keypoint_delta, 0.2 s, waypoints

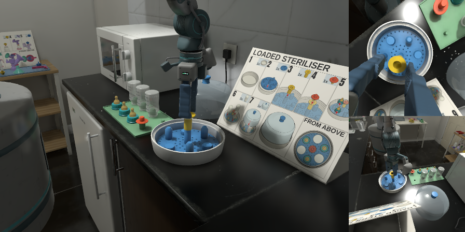R 46 334 800, 0 100 0, 28 0 96, 51. Camera 458, 0 41 91, 100 1 0

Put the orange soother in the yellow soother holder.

R487476514495500501502500498
